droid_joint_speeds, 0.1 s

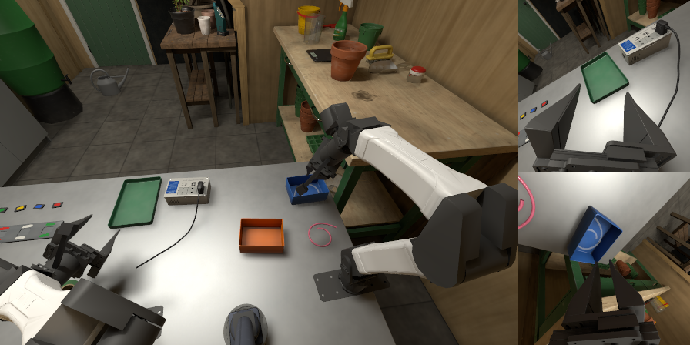R joints 4 -21 120 51 93 47, 333 -257 143, 50 -2 -87, 61 72 33, 19. L joints -61 -47 162 34 28 88, 274 332 133, 88 -22 -41, -43 -73 -53, 75. Camera -82 -15 645, 67 -13 -73, -18 -98 0

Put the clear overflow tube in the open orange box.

[0.51, 0.46, -0.02, -0.35, 0.81, -0.50, 0.75, 0.00, 0.00, 0.00, 0.00, 0.00, 0.00, 0.00]
